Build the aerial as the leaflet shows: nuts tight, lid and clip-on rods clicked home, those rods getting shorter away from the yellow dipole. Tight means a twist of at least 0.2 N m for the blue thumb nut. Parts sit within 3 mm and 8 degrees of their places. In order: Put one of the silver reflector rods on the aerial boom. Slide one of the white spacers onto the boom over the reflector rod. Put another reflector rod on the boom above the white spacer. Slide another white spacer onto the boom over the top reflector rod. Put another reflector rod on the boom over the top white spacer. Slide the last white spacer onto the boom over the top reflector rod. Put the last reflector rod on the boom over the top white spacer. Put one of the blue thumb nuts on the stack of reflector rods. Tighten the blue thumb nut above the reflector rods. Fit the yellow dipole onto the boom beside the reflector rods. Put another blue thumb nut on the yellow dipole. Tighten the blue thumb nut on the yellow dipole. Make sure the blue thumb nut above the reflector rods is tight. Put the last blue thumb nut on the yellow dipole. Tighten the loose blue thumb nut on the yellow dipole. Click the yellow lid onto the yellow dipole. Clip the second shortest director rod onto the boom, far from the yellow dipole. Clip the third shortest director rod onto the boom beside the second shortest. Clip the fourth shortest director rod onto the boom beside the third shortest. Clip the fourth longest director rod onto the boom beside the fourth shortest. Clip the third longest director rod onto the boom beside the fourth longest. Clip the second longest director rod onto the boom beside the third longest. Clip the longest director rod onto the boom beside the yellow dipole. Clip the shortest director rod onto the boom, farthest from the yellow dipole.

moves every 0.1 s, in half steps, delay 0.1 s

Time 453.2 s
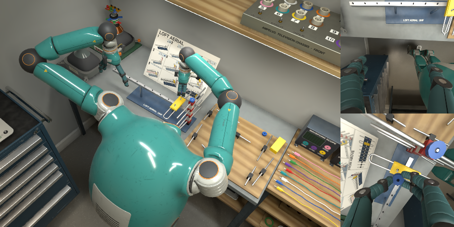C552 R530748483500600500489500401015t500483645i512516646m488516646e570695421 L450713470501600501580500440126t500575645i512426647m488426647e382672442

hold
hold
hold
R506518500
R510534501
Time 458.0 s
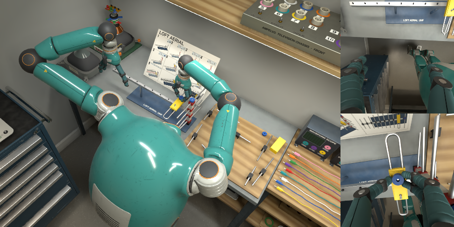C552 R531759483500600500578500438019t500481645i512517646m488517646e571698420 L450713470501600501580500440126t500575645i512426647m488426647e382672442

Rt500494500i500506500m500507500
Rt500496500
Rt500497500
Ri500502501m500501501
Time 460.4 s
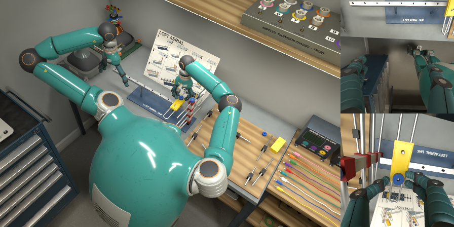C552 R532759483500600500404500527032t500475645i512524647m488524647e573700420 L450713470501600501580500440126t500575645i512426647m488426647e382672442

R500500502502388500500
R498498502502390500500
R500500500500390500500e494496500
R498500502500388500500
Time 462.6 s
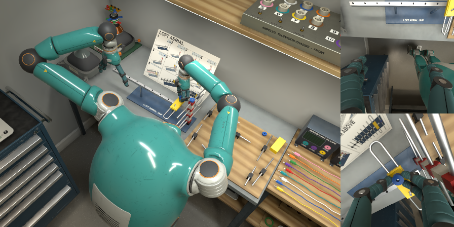C552 R531758483500600500540500408019t500481646i512517647m488518647e571700420 L450713470501600501580500440126t500575645i512426647m488426647e382672442

Rt500510495i500491496m500490496
R500500500500524500500t500511495i500490496m500488496
R500500500500568500500t500512495i500490496m500488496
R502500500500598500500t500514494i500488496m500486495e500496500
R502498502500610500500
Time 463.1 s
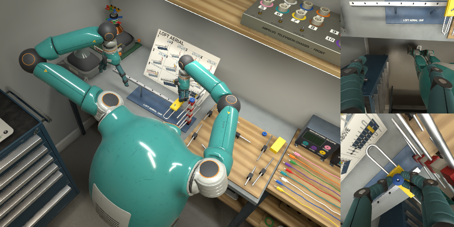C552 R531759483500600500518500402016t500483645i512515646m488516646e572701420 L450713470501600501580500440126t500575645i512426647m488426647e382672442

R502498500498612500500t500515494i500488496
R502500500498612500500t500516493i500487495m500486495
R502500500500610500500t500514494i500488495m500487495e504494500
R502498500500610500500i500489496
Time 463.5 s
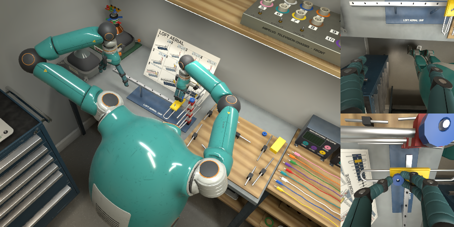C552 R531759483500600500440499420015t500483645i512514646m488516646e572701420 L450713470501600501580500440126t500575645i512426647m488426647e382672442

R502498500500612500500t500515493i500487495m500486495
R502498500500612500500t500517492i500486494m500484494
R502500500500612500500t500519491i500484493m500483493e502494500
R502500500498612500500
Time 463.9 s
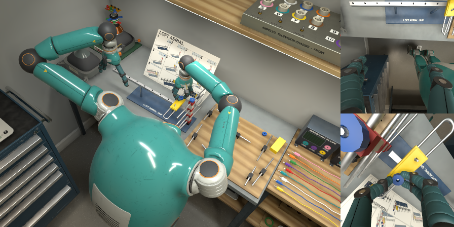C552 R531759483500600500401500490015t500483645i512515646m488516646e573700420 L450713470501600501580500440126t500575645i512426647m488426647e382672442

R502498498498612500500m500484494
R500498498500610500500
R500498500500610498500e500492500
R500498500498612500500t500516493i500487495m500486495
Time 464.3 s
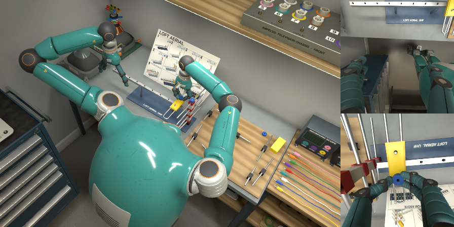C552 R531759482500600500425500566014t500484644i512514646m488515646e573700420 L450713470501600501580500440126t500575645i512426647m488426647e382672442

R500498500498612500500t500513495i500489496m500488496
R500498500500612500500t500515494i500487495m500486495e498494498
R500500500500610500500t500517492i500486494m500485494
R500500500500610500500t500515493i500488495m500487495
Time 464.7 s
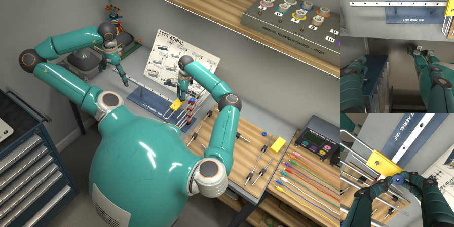C552 R531759482500600500499500600015t500483645i512514646m488515646e572699420 L450713470501600501580500440126t500575645i512426647m488426647e382672442

R500500500498612500500t500517493i500487495m500486495
R500498500498612500500t500517492m500486494e498494502
R500498500500612500500
R500498500500610500500
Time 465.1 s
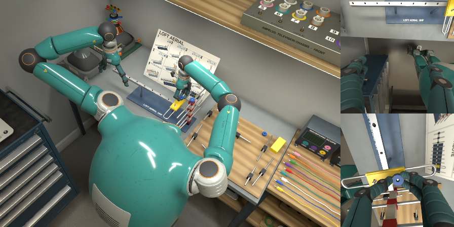C552 R531759482500600500573500569015t500483645i512514646m488515646e572699420 L450713470501600501580500440126t500575645i512426647m488426647e382672442

R500498500500610500500t500515494i500489496m500488496e498494500
R500500500498612500500t500513495i500490496m500490496
R500500502498612500500t500512496i500491497m500490497
R500500502500612500500e498496502
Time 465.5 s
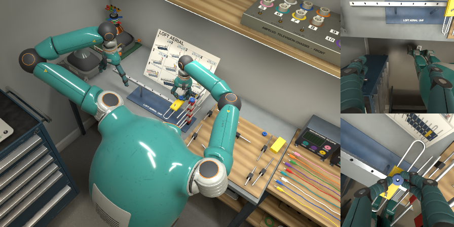C552 R531759483500600500600500493015t500483645i512514646m488515646e571698420 L450713470501600501580500440126t500575645i512426647m488426647e382672442

R500498500500586500500
R500500500500542500500t500511496i500492497
Rm500491497
Rt500510496i500493497m500492497
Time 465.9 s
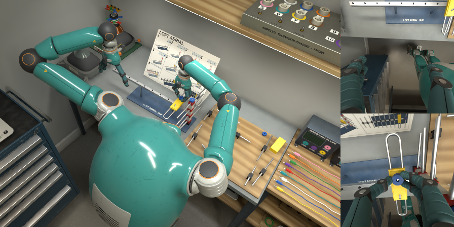C552 R531759483500600500578500438015t500483645i512514646m488515647e571698420 L450713470501600501580500440126t500575645i512426647m488426647e382672442

Rt500509496
Rt500505498i500497499m500496499
Rt500500501i500499500m500499500
Rt500499500i500501500m500501500
Rt500497500i500503500m500503500
Rt500496500i500504500m500504500
Rt500494500i500508500m500507500
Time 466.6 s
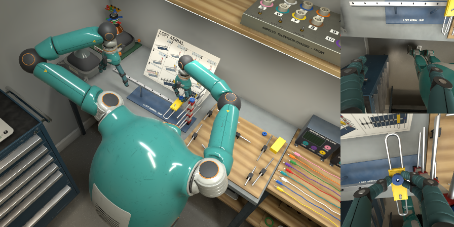C552 R531759483500600500578500438019t500481646i512516647m488517647e571697420 L450713470501600501580500440126t500575645i512426647m488426647e382672442

Rt500496500i500507500m500507500
Rm500504500
Ri500502500
hold
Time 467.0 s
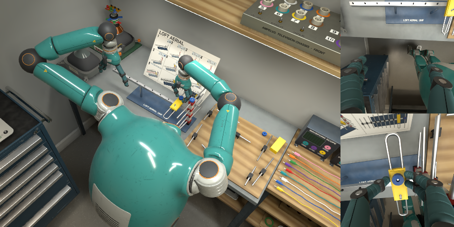C552 R531759483500600500578500438031t500476646i512523647m488524647e571698420 L450713470501600501580500440126t500575645i512426647m488426647e382672442

R500498500500476500500
R500498500500432500500
R498500498500400500500
R500500498500390500500e502500498
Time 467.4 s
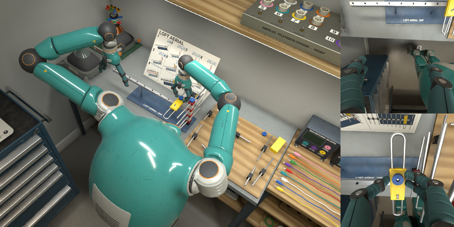C552 R531759483500600500591500458031t500475646i512524647m488524647e571698420 L450713470501600501580500440126t500575645i512426647m488426647e382672442

R500500498500390500500
R502500498502390500500
R500502498500390502500e506502498
R502500498500390500500
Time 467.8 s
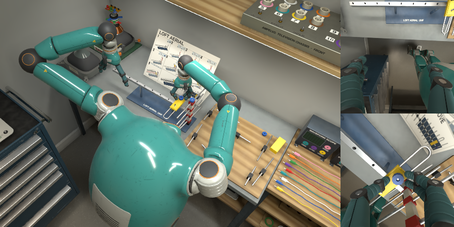C552 R531759482501600500593499538031t500475646i512524647m488524647e572699420 L450713470501600501580500440126t500575645i512426647m488426647e382672442

R502500500500388500500
R502500500500388500500
R502500500500388500500e502498498
R500498500502390500500
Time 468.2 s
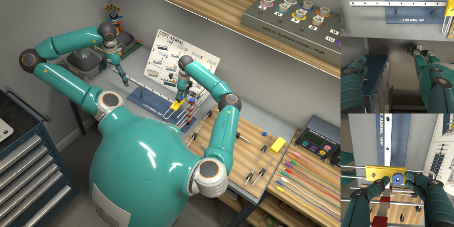C552 R531759482500600500535500594031t500475646i512524647m488524647e572699420 L450713470501600501580500440126t500575645i512426647m488426647e382672442

R502498500502390500500
R502502500500390500500
R502500502500390500500e498500500
R502500502500390500500
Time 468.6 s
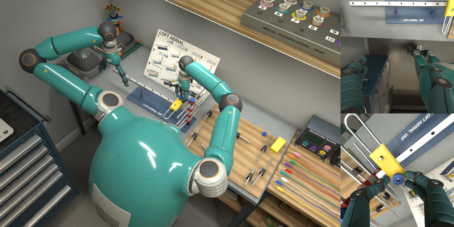C552 R532759482500600501455500589031t500475646i512524647m488524647e573700420 L450713470501600501580500440126t500575645i512426647m488426647e382672442

R502500502500388500500
R500502502500388500500e498500500
R500500502500388500500
R500498502500390500500
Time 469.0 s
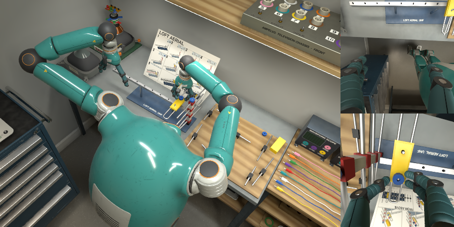C552 R532759483500600500404500527031t500475646i512524647m488524647e573700420 L450713470501600501580500440126t500575645i512426647m488426647e382672442

R498500500500390500500
R498500500502390500500e500498500
R498500502502388500500
R500500502500388500500
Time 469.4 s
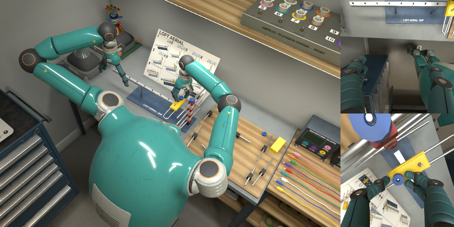C552 R531759483500600500415500448031t500475646i512524647m488524647e572700420 L450713470501600501580500440126t500575645i512426647m488426647e382672442

R498502500500390500500
R498500500500390500500e500498500
R498500500500388500500
R500500502502390500500
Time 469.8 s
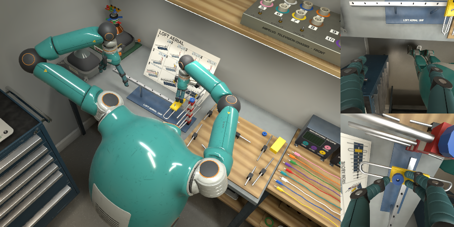C552 R531759483500600500482500402031t500475646i512524647m488524647e572701420 L450713470501600501580500440126t500575645i512426647m488426647e382672442

R498500500502414500500
R500500500500458500500
hold
hold
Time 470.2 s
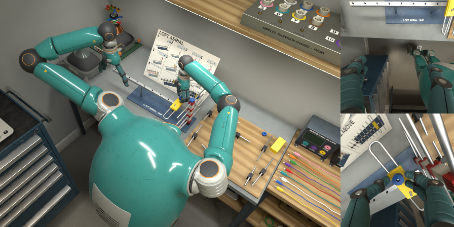C552 R531759483500600500540500408031t500475646i512524647m488524647e571701421 L450713470501600501580500440126t500575645i512426647m488426647e382672442

R500500500500500500500
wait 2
Rt500505500i500495500m500494500
hold
Rt500505500i500495500m500494500
Rt500505500i500495500m500494500
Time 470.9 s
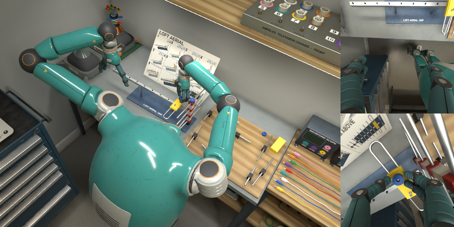C552 R531759483500600500540500409025t500479646i512521647m488521647e571701421 L450713470501600501580500440126t500575645i512426647m488426647e382672442

Rt500501500i500499500m500498500
Rt500514494i500490496m500488495
Rt500526486i500480491m500479490
Rt500530484i500478490m500476489
R500498500500524500500t500527486i500480492m500478490
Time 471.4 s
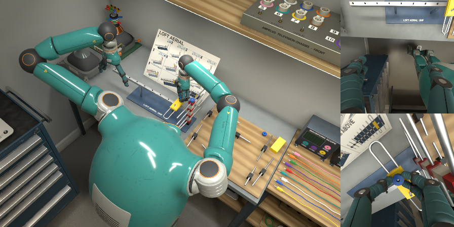C552 R531759483500600500540500408016t500483645i512516646m488516646e571701421 L450713470501600501580500440126t500575645i512426647m488426647e382672442

R500498500500568500500t500528485i500480491m500477489e500492498
R500498500500600500500t500525487i500482493m500478491
R500498500500610500500t500520491i500487495m500482493
R500498500500612500500
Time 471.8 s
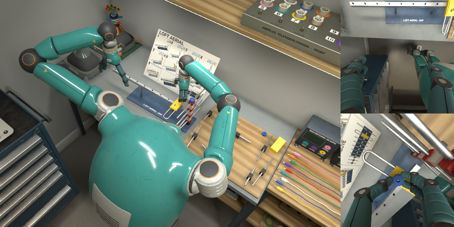C552 R531759483500600500498500400015t500484644i512515645m488517646e571700420 L450713470501600501580500440126t500575645i512426647m488426647e382672442

R500498500500612500500t500523489i500484494m500480491e504494500
R500498500500610500500t500525487i500482492m500478490
R500498500500610500500t500526487i500481492m500477490
R500498500500612500500
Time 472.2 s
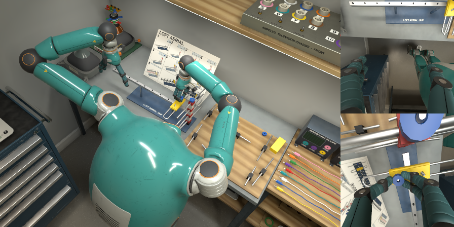C552 R532759483500600500425500434015t500484644i512515646m488517646e572700420 L450713470500600501580500440126t500575645i512426647m488426647e382672442

R500498500500612500500t500525487e500494498
R500498500500610500500
R500498500500610500500i500483492m500478490
R500498500500610500500e500496500
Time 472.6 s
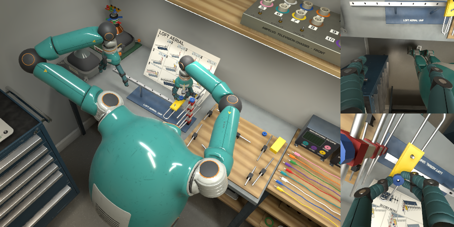C552 R532759482500600500401500511015t500484644i512515646m488517646e573700420 L450712470501600501580500440126t500575645i512426647m488426647e382672442

R500498500498612500500t500524488i500483493
R502498500498612500500
R502498500500612500500e500494502
R500498500500610498500
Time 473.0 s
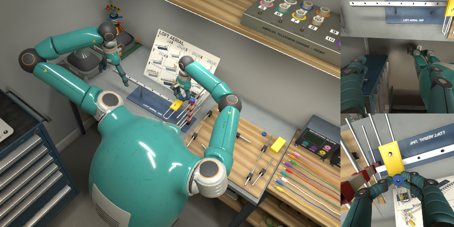C552 R531759482500600500441500580015t500484644i512515646m488517646e573700420 L450713470501600501580500440126t500575645i512426647m488426647e382672442

R502498500500610500500
R502498500500612500500
R502498500498612500500e498492502
R502498500498612500500
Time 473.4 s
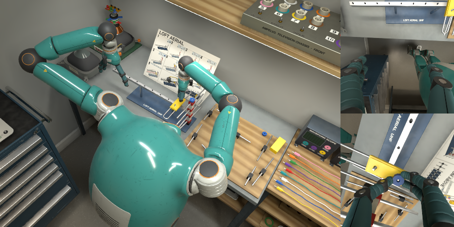C552 R531759482500600501519499598015t500484644i512515646m488517646e573700420 L450713470501600501580500440126t500575645i512426647m488426647e382672442

R502498500498612500500
R502498500498610500500
R502498500498612500500e496494500
R502498500500612500500
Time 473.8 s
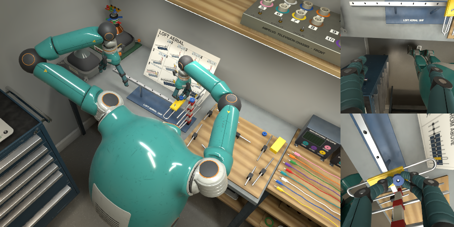C552 R531759482500600500585500553015t500484644i512515646m488517646e572699420 L450713470501600501580500440126t500575645i512426647m488426647e382672442

R502498500500612498500
R502498500498612500500
R500498500498610500500e498492502
R500498500500586500500
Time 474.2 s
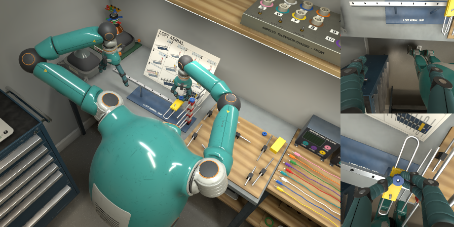C552 R531759483500600500596500472015t500484644i512515646m488516646e571699420 L450713470501600501580500440126t500575645i512426647m488426647e382672442

R500498498500544500500t500521490i500486494m500480492
Rt500516493i500490496m500484494
Rt500519492i500488496m500482493
Rt500522490i500486494m500480492
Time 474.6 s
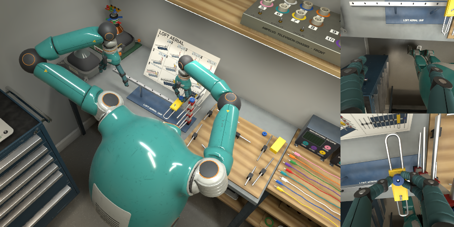C552 R531759483500600500578500437015t500483645i512515646m488516646e571698421 L450713470501600501580500440126t500575645i512426647m488426647e382672442

Rt500511495i500493497m500490496
Rt500500499i500499500m500500501
Rt500499500i500502500m500502500
Rt500498500i500503500m500503500
Rt500497500i500504500m500504500
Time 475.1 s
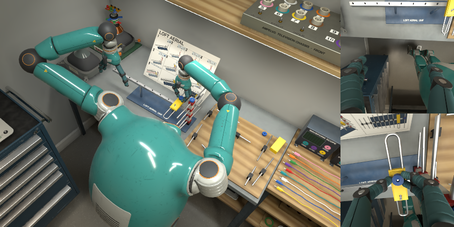C552 R531759483500600500578500437020t500481645i512517646m488518647e571698420 L450713470501600501580500440126t500575645i512426647m488426647e382672442

Rt500495500i500506500m500505500
Rt500495500
Rt500497500
hold
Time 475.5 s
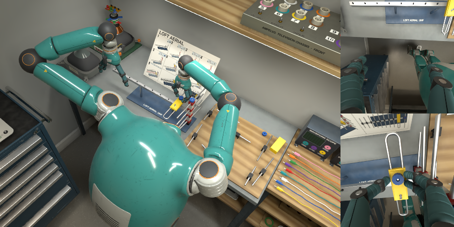C552 R531759483500600500578500438029t500476645i512522646m488523647e571698420 L450713470501600501580500440126t500575645i512426647m488426647e382672442

Ri500501501
R500500500500476500500
R500500500500432500500
R500500498500400500500
R500500498500390500500e502500498
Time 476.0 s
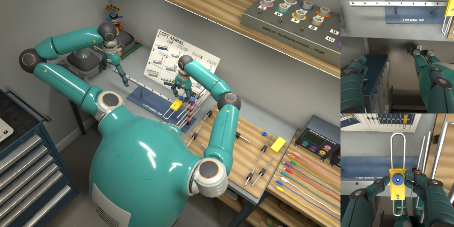C552 R531759483500600500590500457031t500475645i512524647m488523647e571698421 L450713470501600501580500440126t500575645i512426647m488426647e382672442

R500500498502388500500
R500500498502390500500
R502500498500390500500
R502500498500388500500e500498500
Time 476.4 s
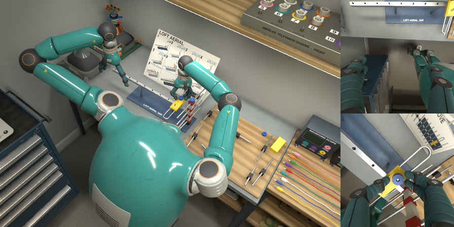C552 R531759482500600500593500537031t500475645i512523647m488523647e572699420 L450713470501600501580500440126t500575645i512426647m488426647e382672442

R500500500500388500500
R502498500500390500500
R502502498500390500500
R502500500502388500500e504498498
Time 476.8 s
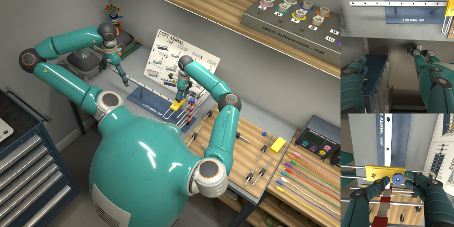C552 R531759482500600500535500594031t500475645i512523647m488523647e572699420 L450713470501600501580500440126t500575645i512426647m488426647e382672442

R502500500500388500500
R502498502500390500500
R500500502500390500500
R500500502500390500500e502498500
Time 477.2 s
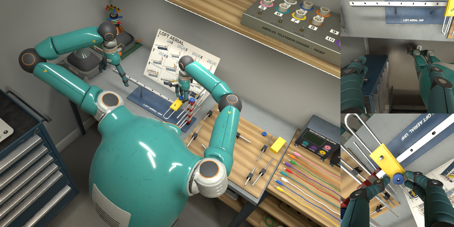C552 R532759482500600500454500589031t500475645i512523647m488523647e572700420 L450713470501600501580500440126t500575645i512426647m488426647e382672442

R502502500500390500500
R502500502500388500500
R500498502502388500500
R500500502500388500500e498498500
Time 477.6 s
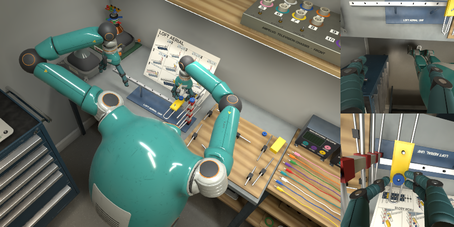C552 R532759483500600500404500527031t500475645i512523647m488523647e573700420 L450713470501600501580500440126t500575645i512426647m488426647e382672442

R500500502500390500500
R498500502500390500500
R498500502500388500500
R498500502500390500500e496498500
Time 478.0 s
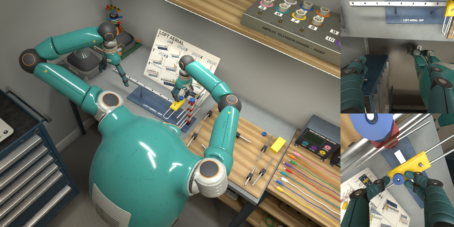C552 R532759483500600500415500447031t500475645i512523647m488523647e572701420 L450713470501600501580500440126t500575645i512426647m488426647e382672442

R498500500502390500500
R498500500502390500500
R500500500500388500500
R500500500500388500500e496496500
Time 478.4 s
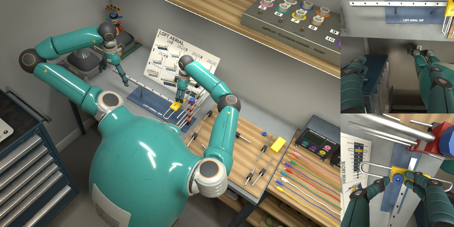C552 R531759483500600500482500402031t500475645i512523647m488523647e572701420 L450713470501600501580500440126t500575645i512426647m488426647e382672442

R498500500500414500500
R498500500500458500500
hold
hold
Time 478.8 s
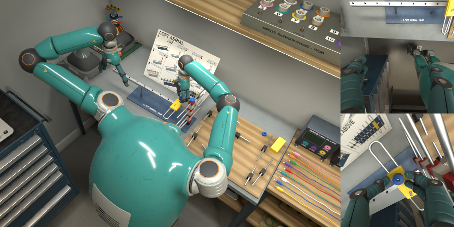C552 R531759483500600499541499409031t500475645i512523647m488523647e571701420 L450713470501600501580500440126t500575645i512426647m488426647e382672442

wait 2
Rt500503501i500495500m500495500
Rt500504501i500494500m500494500
hold
Rt500506500i500494500m500494500
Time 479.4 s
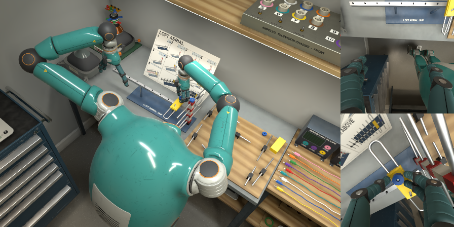C552 R531759483500600499541499409026t500477646i512520647m488520647e571701421 L450713470501600501580500440126t500575645i512426647m488426647e382672442

Rt500505499i500496499m500497499
Rt500515494i500488496m500489496
R500500502500506500500t500517492i500486494m500487494
R502500502500546500500t500512494i500489495m500491496
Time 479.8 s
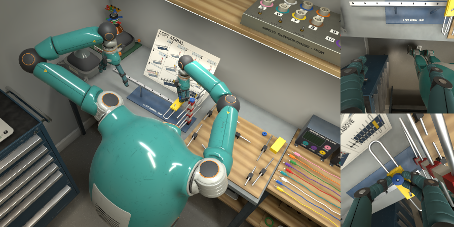C552 R531759483500600499541499409018t500482645i512517647m488516646e571701420 L450713470501600501580500440126t500575645i512426647m488426647e382672442

R502498500500588500500t500513494i500488495m500490496
R502498500500606500500t500512495i500489496e506496498
R502498500500610500500t500515493i500487495m500488495
R502498500500612500500t500516493m500487495
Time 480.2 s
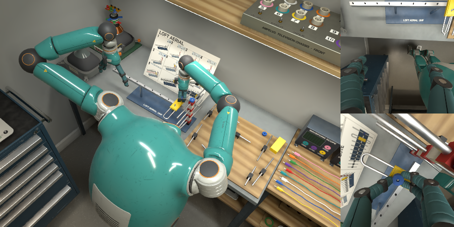C552 R531759483500600500489500401015t500483645i512516646m488515646e571701420 L450713470501600501580500440126t500575645i512426647m488426647e382672442

R502498500500612500500t500518492i500485494m500486495
R502498500500610500500t500519492i500484494m500485495e502492498
R502498498498612500500
R502498498498612500500t500517493i500485495m500486495
